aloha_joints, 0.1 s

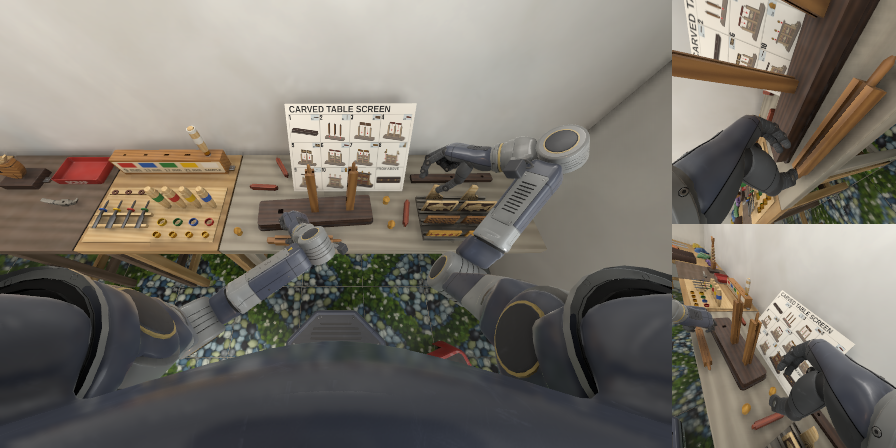R joints 22 33 13 94 50 -115 -39, 467 -251 256, -6 36 -93, 77 61 19, 38, tips 15 20 124, 24 73 125, 7 74 126, -10 41 66, -22 39 59. L joints 49 17 -103 97 -33 -94 40, 405 150 65, 0 57 -82, -100 0 0, 32, tips 15 -23 124, 23 -70 125, 6 -71 125, -10 -40 67, -22 -39 60. Torso joints 653. Base. Head 0 62. Camera 97 0 715, 47 0 -88, 0 -100 0
[0.860, 0.295, -1.801, 1.701, -0.573, -1.648, 0.699, 0.34, 0.015, -0.023, 0.124, 0.023, -0.070, 0.125, 0.006, -0.071, 0.125, -0.010, -0.040, 0.067, -0.022, -0.039, 0.060, 0.381, 0.575, 0.227, 1.641, 0.878, -2.012, -0.689, 0.40, 0.015, 0.020, 0.124, 0.024, 0.073, 0.125, 0.007, 0.074, 0.126, -0.010, 0.041, 0.066, -0.022, 0.039, 0.059, 0.653, 0.000, 0.000, 0.000, 0.000, 1.083]

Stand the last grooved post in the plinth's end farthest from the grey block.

[0.862, 0.297, -1.802, 1.702, -0.571, -1.647, 0.698, 0.33, 0.015, -0.023, 0.124, 0.023, -0.070, 0.125, 0.006, -0.070, 0.125, -0.010, -0.040, 0.067, -0.021, -0.039, 0.059, 0.640, 0.641, -0.081, 1.661, 1.023, -2.013, -0.710, 0.40, 0.015, 0.020, 0.124, 0.024, 0.073, 0.125, 0.007, 0.074, 0.125, -0.010, 0.041, 0.066, -0.022, 0.039, 0.059, 0.653, 0.000, 0.000, 0.000, -0.001, 1.082]
